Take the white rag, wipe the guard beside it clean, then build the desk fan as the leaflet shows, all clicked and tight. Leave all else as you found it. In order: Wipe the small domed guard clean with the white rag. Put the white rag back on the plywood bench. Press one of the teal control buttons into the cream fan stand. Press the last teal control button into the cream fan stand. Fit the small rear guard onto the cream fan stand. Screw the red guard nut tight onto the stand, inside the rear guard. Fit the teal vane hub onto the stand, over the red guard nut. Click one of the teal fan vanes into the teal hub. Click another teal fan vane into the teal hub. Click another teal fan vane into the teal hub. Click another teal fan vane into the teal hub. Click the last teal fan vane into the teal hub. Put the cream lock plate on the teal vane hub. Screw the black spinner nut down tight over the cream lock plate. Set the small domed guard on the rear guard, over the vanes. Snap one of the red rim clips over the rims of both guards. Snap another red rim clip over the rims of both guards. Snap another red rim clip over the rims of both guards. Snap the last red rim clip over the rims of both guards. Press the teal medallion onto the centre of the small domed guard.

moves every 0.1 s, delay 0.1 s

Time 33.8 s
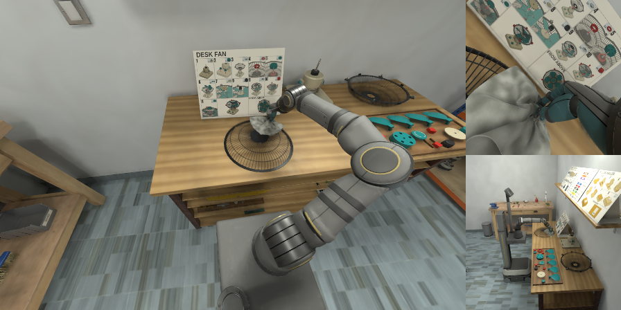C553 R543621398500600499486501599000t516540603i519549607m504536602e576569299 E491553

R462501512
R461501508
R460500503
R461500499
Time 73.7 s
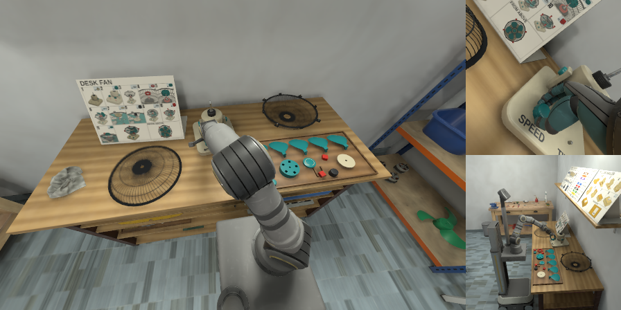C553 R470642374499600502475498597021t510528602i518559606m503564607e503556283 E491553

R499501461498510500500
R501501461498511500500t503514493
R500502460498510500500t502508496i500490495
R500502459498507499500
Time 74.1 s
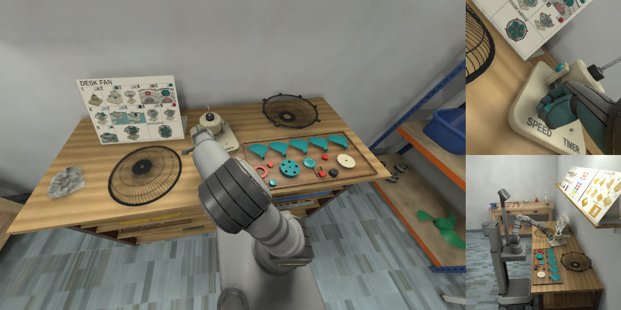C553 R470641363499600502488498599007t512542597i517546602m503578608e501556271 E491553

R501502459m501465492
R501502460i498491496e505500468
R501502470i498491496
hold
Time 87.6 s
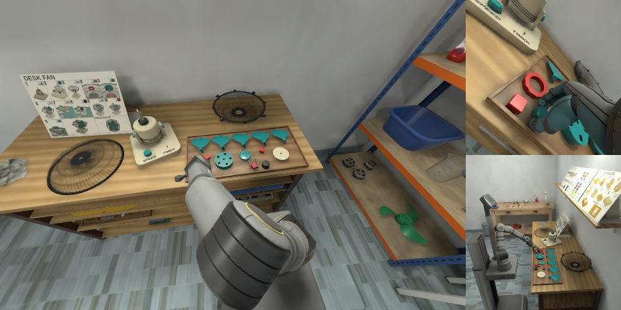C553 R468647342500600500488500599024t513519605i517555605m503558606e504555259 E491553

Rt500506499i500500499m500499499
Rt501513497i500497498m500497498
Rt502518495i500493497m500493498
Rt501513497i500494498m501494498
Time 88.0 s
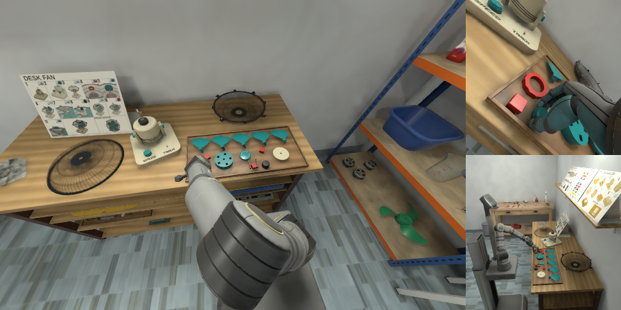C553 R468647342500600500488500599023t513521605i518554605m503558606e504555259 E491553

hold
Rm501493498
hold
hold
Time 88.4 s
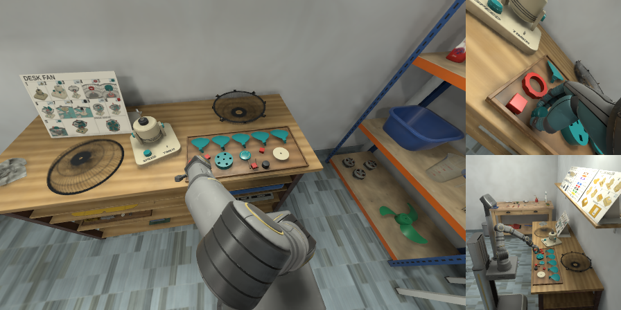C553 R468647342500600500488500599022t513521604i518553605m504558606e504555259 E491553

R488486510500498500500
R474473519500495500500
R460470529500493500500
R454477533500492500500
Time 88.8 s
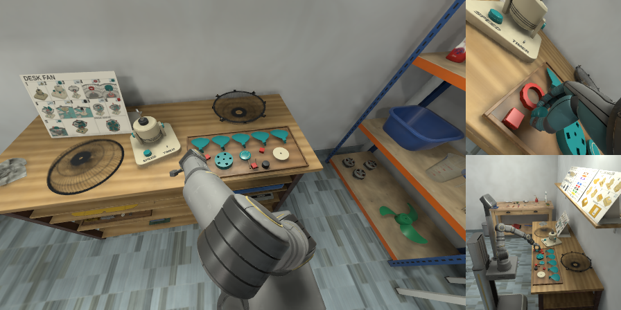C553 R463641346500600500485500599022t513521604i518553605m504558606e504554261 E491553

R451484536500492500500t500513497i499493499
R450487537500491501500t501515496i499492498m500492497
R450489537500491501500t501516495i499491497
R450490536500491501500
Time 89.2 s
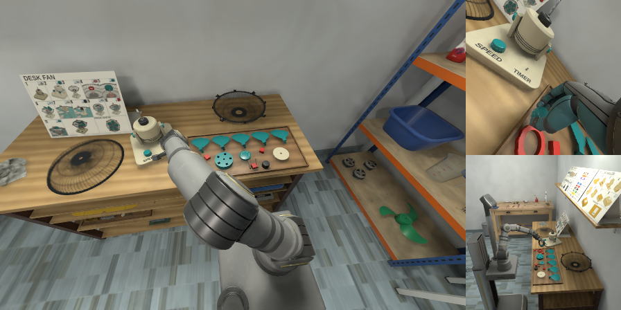C553 R445635358501600500475500597021t513522604i518553605m503558606e497558272 E491553

R449492536500491501500
R451495535500491501500i500492498
R462498528500492501500
R475499519
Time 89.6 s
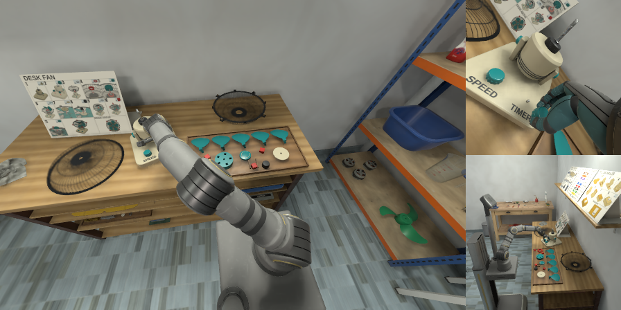C553 R425632372501600499463501593021t513522604i518553605m503558605e487572290 E491553

R486499510501497502500
R493499505
hold
hold
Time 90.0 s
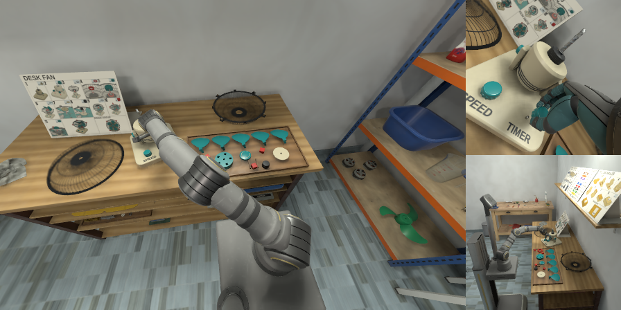C553 R421632375500600500461500592021t513522604i518553605m503558605e486576293 E491553

R501500501
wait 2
R498509499
R495518498
R495520498
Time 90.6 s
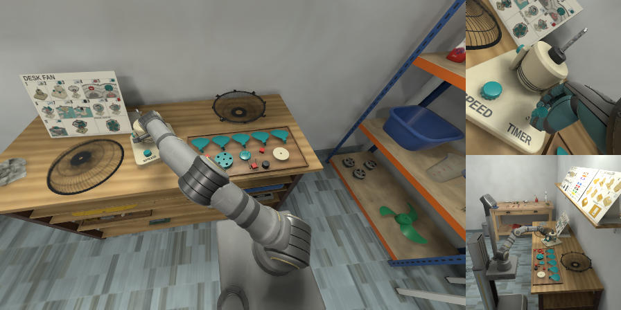C553 R420635375499600500461500592021t513522604i518553605m503558605e485577293 E491553

R497514500
R500508501500500500500
R501505501
R501504500
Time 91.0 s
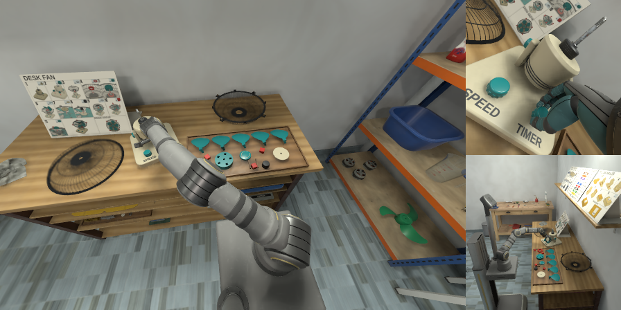C553 R420639375500600500461500592021t513522604i518553605m503558605e484579294 E491553

R501503500
R501502500
hold
hold
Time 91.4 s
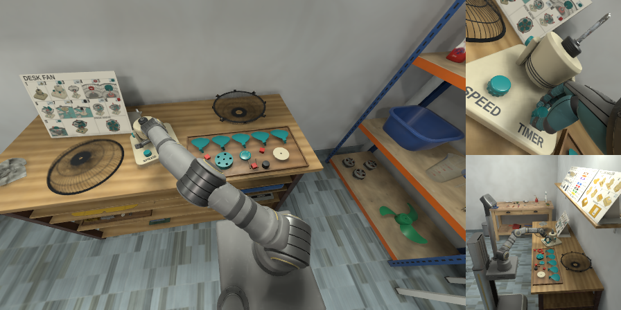C553 R420641375500600500461500592021t513522604i518553605m503558605e484579294 E491553

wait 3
R501499499
hold
hold
R501499500
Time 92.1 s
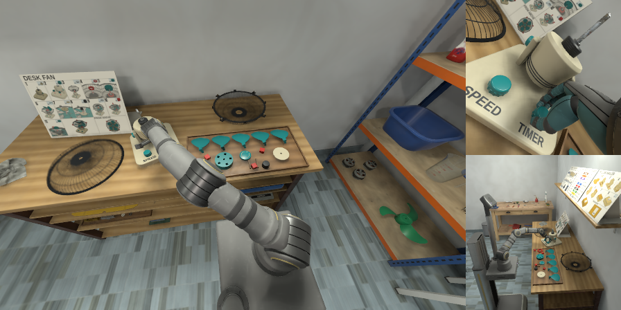C553 R420641374500600500461500592021t513522604i518553605m503558605e484579293 E491553

hold
hold
R501501500
R501502500
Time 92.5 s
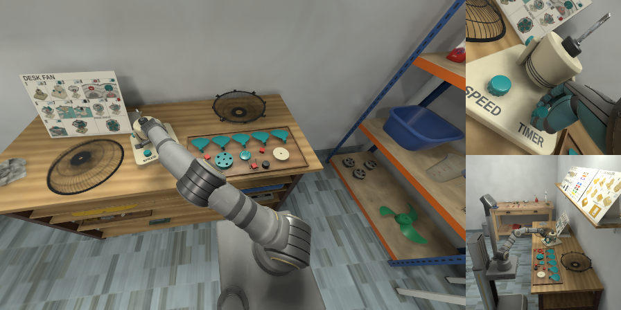C553 R420641374500600500461500592021t513522604i518553605m503558605e484579294 E491553

R501504500
R501504500
R501505500
R501506500
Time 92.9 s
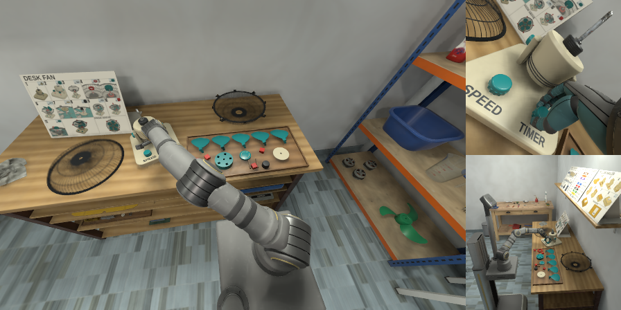C553 R419642375499600501461499592021t513522604i518553605m503558605e484579294 E491553

R501507500
R501507500
hold
hold
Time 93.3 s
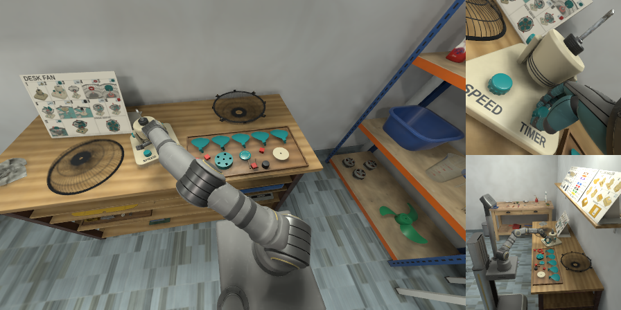C553 R419642375499600501461499592020t513522604i518552605m503558605e483580294 E491553

R501502499t500508499i499496499m500496499
R501499499t500499500i500499500m500499500
R501498500500500500500i500501500m500501500
R501498500t500499500i500502500m500501500
R503498500t500499500i500502500m500502500
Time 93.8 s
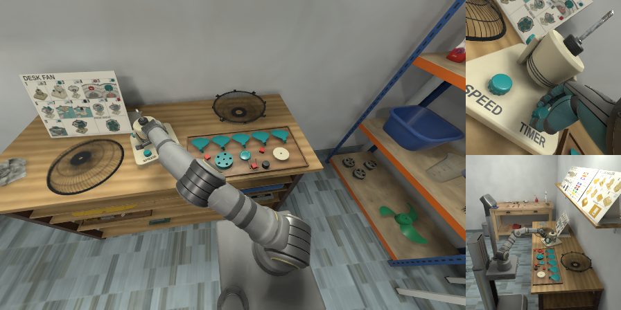C553 R420641374499600501461499592024t513520604i518554605m503560605e484579293 E491553

R504496501t500498500i500503500m500502500
R503491501t500491500i500512500m501509500
R503485501t500497500i500508500m501502500
R506477499t500499500i500504500m500499500
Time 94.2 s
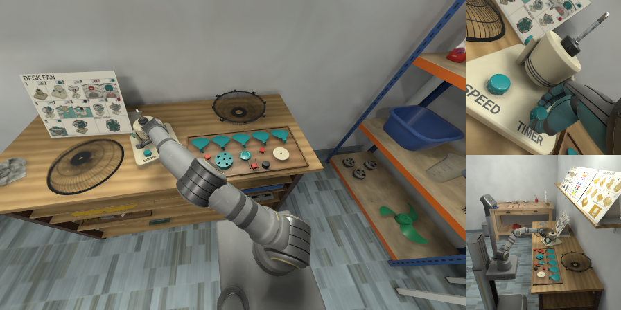C553 R420639375499600501461499592037t513515604i518563606m503566605e485578293 E491553

R512471497i500499500m500496500
R519467494i500498500
R524468492t500501500
R519478494
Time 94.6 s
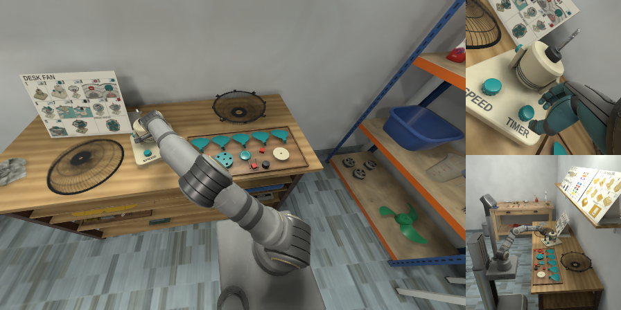C553 R426628373499600501461499592033t513517604i518562606m503562605e489570290 E491553

R511489497
hold
hold
hold
R502499502
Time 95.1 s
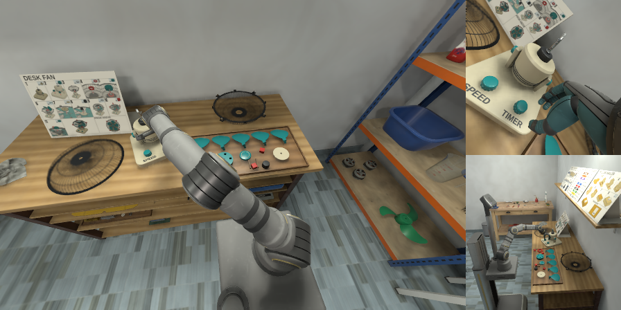C553 R428626372499600501461499592032t513517604i518562606m503562605e491567289 E491553

R507499509501502500500
R518499521503504500500
R532498537507507500500
R547496551510509500500e513496517
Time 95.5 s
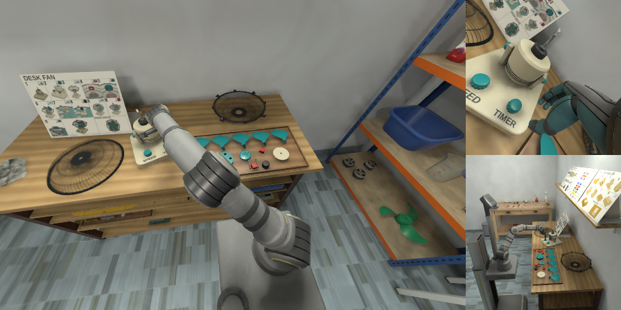C553 R434625379499600505465496594032t513517604i518562606m503562605e492567290 E491553

R561494562513511500500e519494523
R575491569514511500500e526493527
R587489571516511499500e529493527
R597487568518510499500e534492526
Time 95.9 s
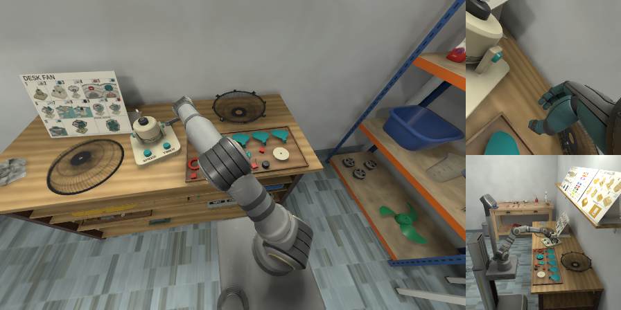C553 R459622403502598521478480595032t513517604i518562606m503562605e500565299 E491553

R602486561518508499500e539490523
R604485552518504500500e542490520
R601485541517500500500e544490516
R594487529516496501500e545491511
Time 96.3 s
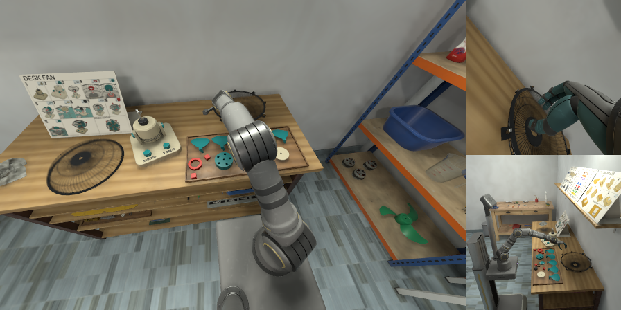C553 R496617423504591542484459590032t513517604i518562606m503562605e515561307 E491553

R583489515513491502500e545492506
R571493502510487502500
R558498490506484503500
R547502480503483504500
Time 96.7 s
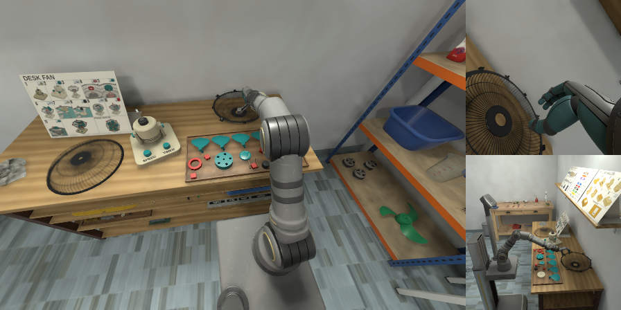C553 R522614426495584554473447580032t513517604i518562606m503562605e531558308 E491553

R538505473500483505500e533494493
R530507470497484505500e529495492
R524507470495486505500e525496492
R517506472495488504500e518497493
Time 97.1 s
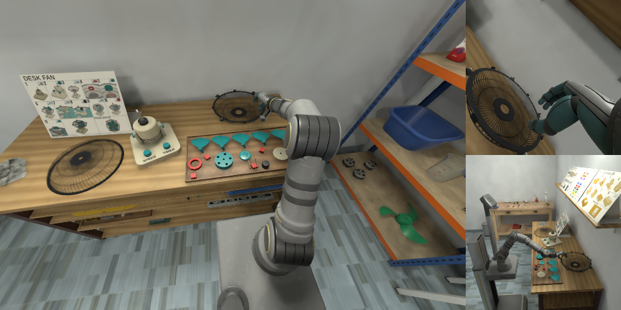C553 R533616417482584552462446575032t513517604i518562606m503562605e539557306 E491553

R512505478496491503500e513498494
R507503486497494502500
hold
R501500498
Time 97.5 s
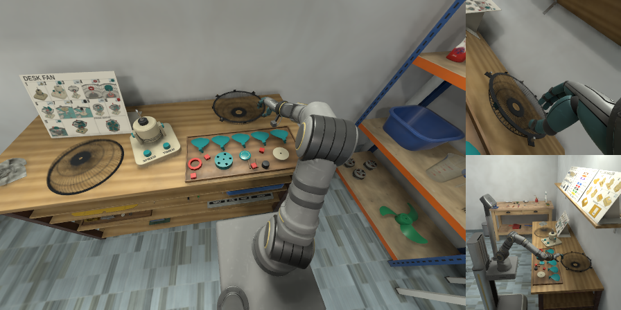C553 R537618409473585545456448573032t513517604i518562606m503562605e545556303 E491553

R500500500
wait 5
R500500501
hold
hold
R500500500
hold
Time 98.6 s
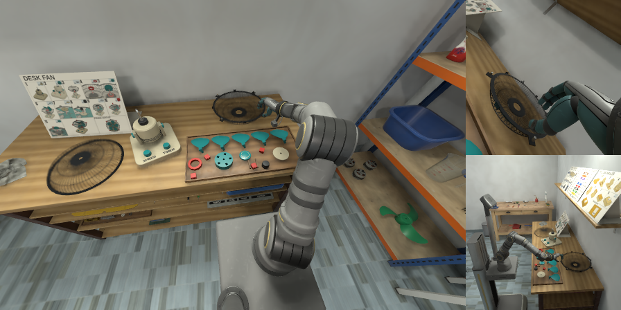C553 R537618409473585545456448573032t513517604i518562606m503562605e545556304 E491553

R500502501
R497515505500499500500
R494531511500498500500
R490543517
R488545521
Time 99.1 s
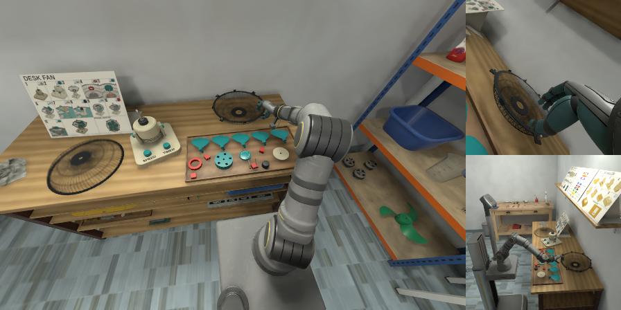C553 R535627412472585544455448572032t513517604i518562606m503562605e546560309 E491553

R487541521
R488536519t500502500i500497500m500498500
R490529515501500500500t500504500
R493523512t501514497i499490498m500495499
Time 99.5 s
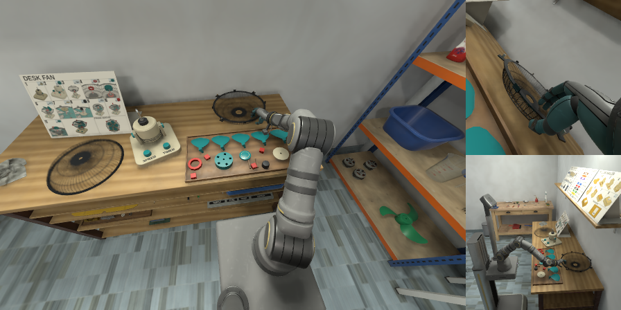C553 R530640419472585544455448572029t513518604i518560606m503560605e546569318 E491553

R495516509t500503500i500496500m500496500
R496511506t500504499i500496499m500498499
R498506503t501515496i500489497m500494498
Rt500499500i500499500m500499500
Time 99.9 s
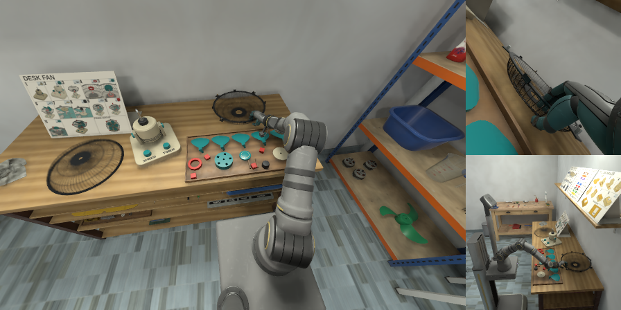C553 R529645422472585545455447572018t513525603i518554605m503557605e546573321 E491553

Rt501511497i500493498m500495499
Rt499493503i500505502m500501502
Rt499498502i500500501m500497501
Rt499497502i500500502m500497501
Rt500502501m500495500
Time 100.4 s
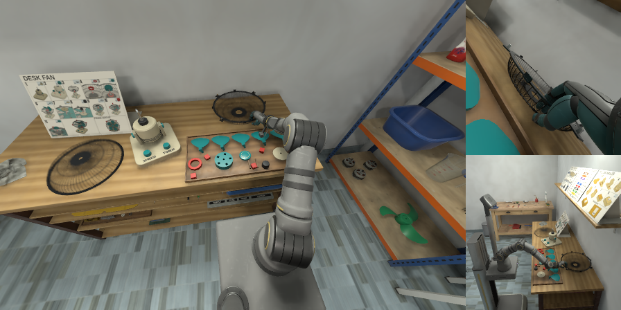C553 R529646422472585545455447572011t513528604i518551605m503552605e546573322 E491553

Rt500504500i500496500m500495500
Rt500504500i500494500m500495500
Rt500504500m500495500
Rt500504500i500495500m500499500
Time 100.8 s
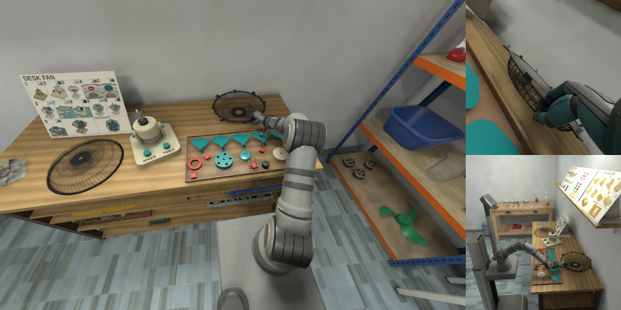C553 R529645422472585545455447572002t513532604i518546606m503547606e546573322 E491553

Rt500504500i500500499
Rt500506497i499493497m500496498
Rt502520490i498484492m501491495
Rt504531481i498475487m501486493
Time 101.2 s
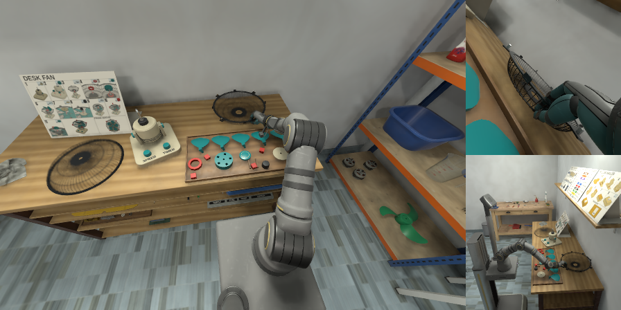C553 R529645422472585545455447572000t513534604i518544605m503546605e546573322 E491553

Rt505534478i497475485m501486492
R500500500i496476486m500488494
hold
R500498500502500502500
R500495500506500504500m500488493
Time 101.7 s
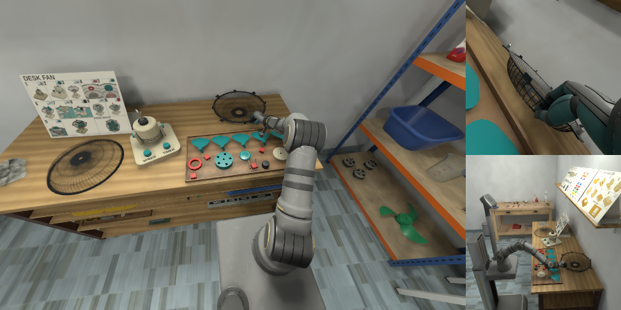C553 R529645422472585545455447572000t513535603i518543605m505545605e547573322 E491553

R501490499510500506500
R502485498512500508500
R503477497513500508500
R503470497513500508500
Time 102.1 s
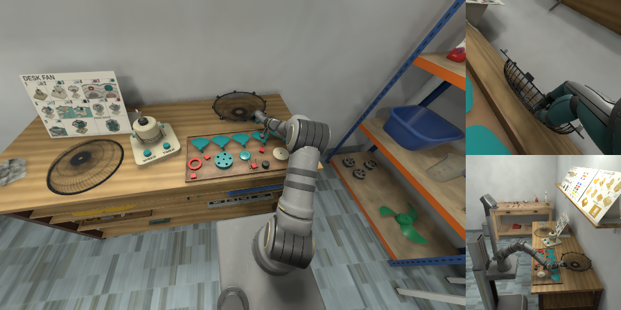C553 R529642422466577554459436565000t512535603i517543605m501544605e548573321 E491553

R503464496512500507500
R503465496509500506500
R502470497506500504500
R501479497
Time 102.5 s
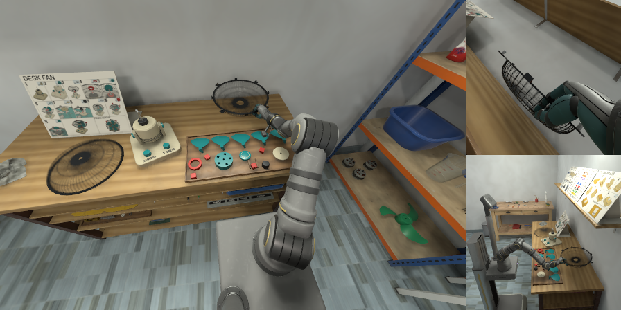C553 R530628421460566564465425556000t511535603i517543605m501544605e550569317 E491553

R501488499
R501493500501500501500
hold
R500499500502500501500
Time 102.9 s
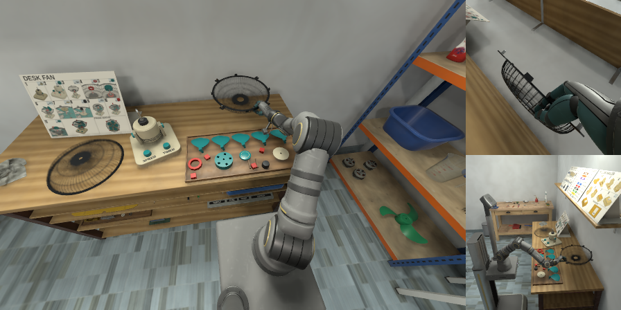C553 R530625421460565564466424555000t511535603i517543605m501544605e550567316 E491553

hold
hold
hold
R484491491500498501500
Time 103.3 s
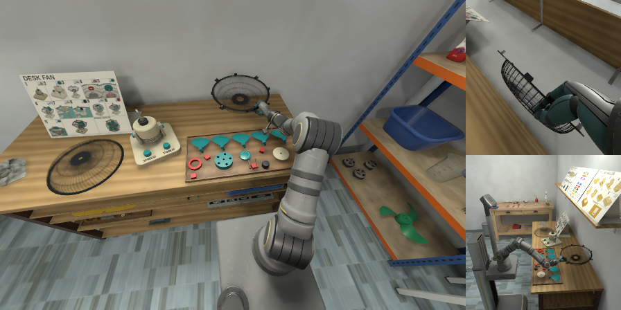C553 R530625421460564565466423554000t511535603i517543605m501544605e550568316 E491553

R467483482500496500500
R454476475500495500500
R451476474500495500500
R452476474500495500500t508534478
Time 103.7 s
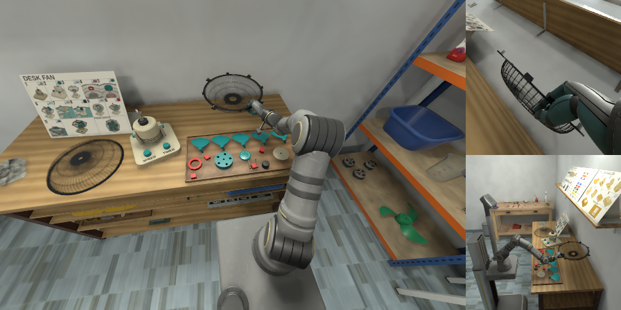C553 R516618413457565563463424553000t511535603i517543605m501545605e545560310 E491553

R452477475500495500500
R452476475500495500500
R452476475500495500500
R452476474501494500500
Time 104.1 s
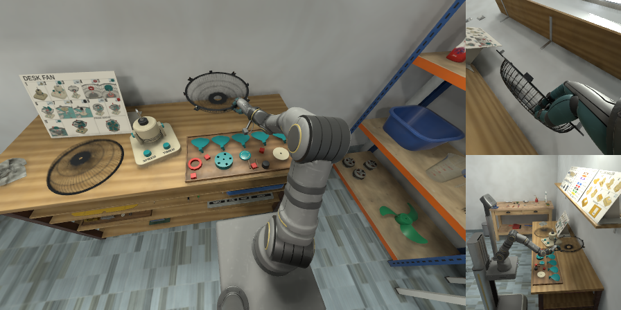C553 R498610404454566559460425552000t512535603i517543605m501544605e539554301 E491553

R453477474500495501500
R453477475500495501500
R453476475500495501500
R453476475500495500500
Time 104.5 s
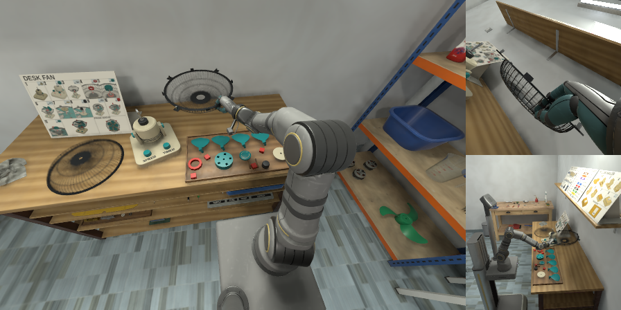C553 R480602395450566556456425550000t512535603i517543605m501544605e535550293 E491553

R453476475500495500500
R452477475500495500500
R452478475501495500500
R451480474501494500500m503487492
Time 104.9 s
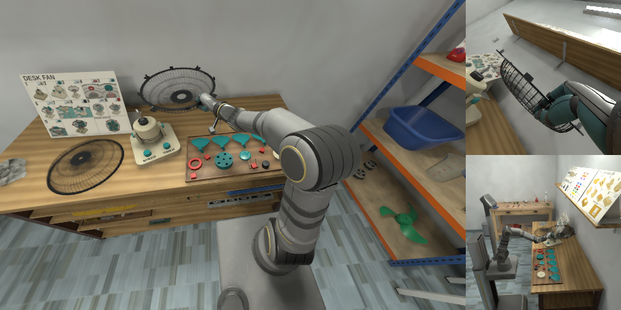C553 R463594386447567552453426547000t512535603i517543605m501544605e532548287 E491553

R451483474500494501500
R451487474500495501500
R450489474500495501500i498476486m500488493
R450491473500495500500
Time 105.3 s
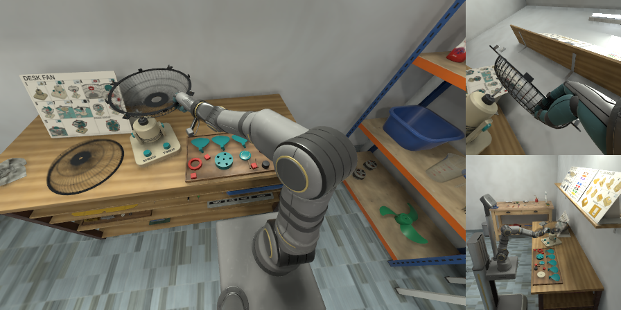C553 R444589376444567549450426544000t511535603i518542605m505546605e529548286 E491553

R451492474500495500500
R462494479500496500500i498478486m501485491
R475496486500497501500
R488497493t512534478i498480487m502483490
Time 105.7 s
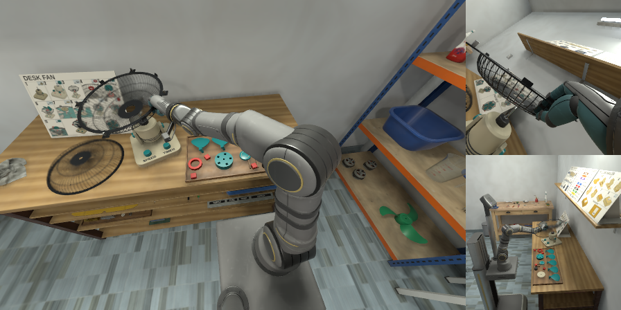C553 R429587368442568545446427542000t508535603i517540604m502547606e526549287 E491553

R495498497501499501500i498481489
hold
hold
R502499501500500501500
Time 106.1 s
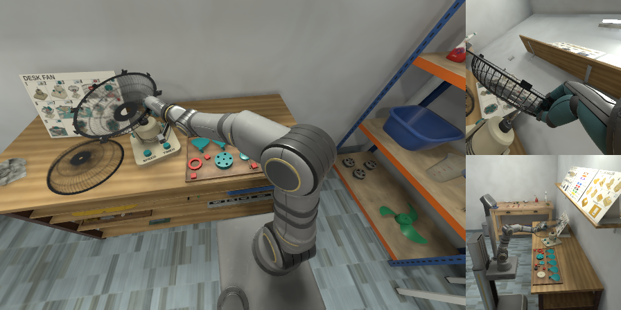C553 R428587367442568545446427541000t508535603i518539604m502547606e526549287 E491553

Rt514534478
hold
R501498500t515535477i498482489
hold
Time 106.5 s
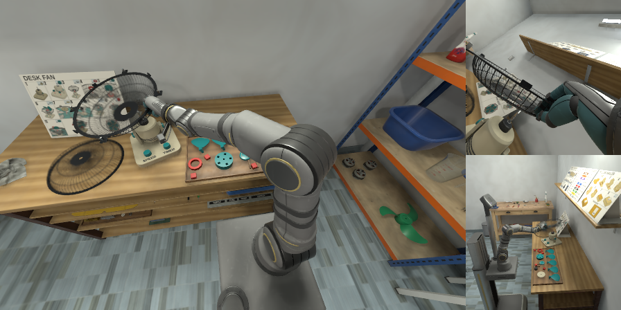C553 R428587367442568545446427542000t508535603i518539604m502547606e526549287 E491553

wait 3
R502499501
hold
Rt516535476m502482489
hold
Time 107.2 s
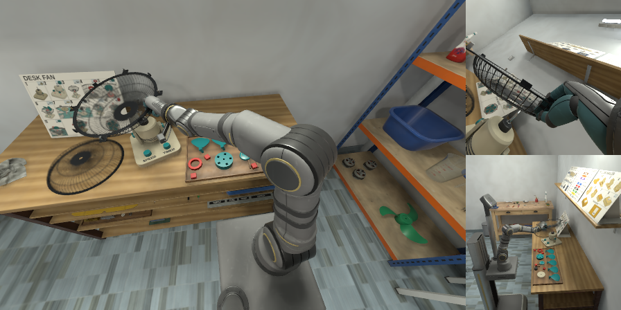C553 R428587367442568545446427542000t509535603i518540604m503547606e526549287 E491553

hold
R502498500499502502500
R502498500498505503500
R502498500496508505500
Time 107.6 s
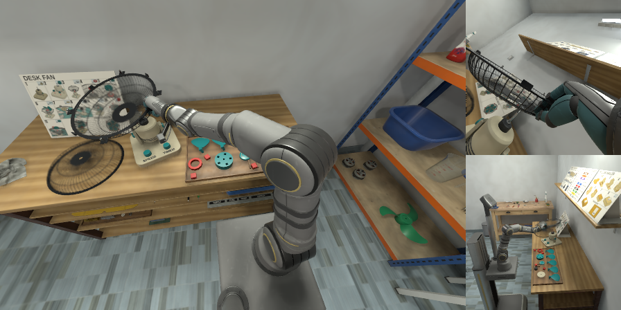C553 R428587367442568545448427544000t510535603i518540604m505547606e525549287 E491553

R501498500495509505500
R501498501495511506500
R501499501495511506500t516535476
R500500501494512506500
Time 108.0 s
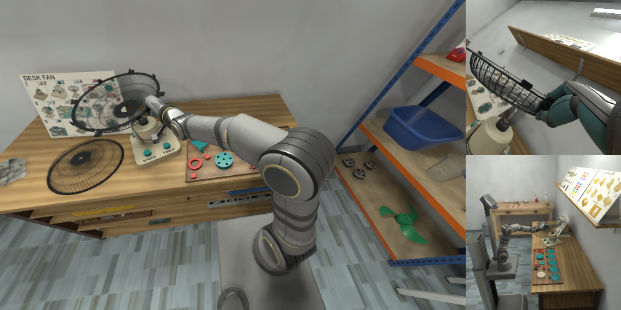C553 R428586367444567548459427554000t510535603i518540604m505547606e524549285 E491553

R500501501494512506500
R499501501495511506500
R500501501496510505500t516535475m500482488
R500500501497507504500
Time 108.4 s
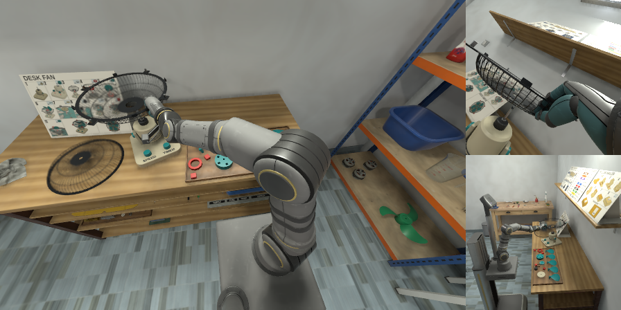C553 R428587368447568551471429564000t511535603i518541604m504547606e522549284 E491553

R501500501498505503500
hold
R501499501t514535475i498478487m501484490
Rt511535476m501488492
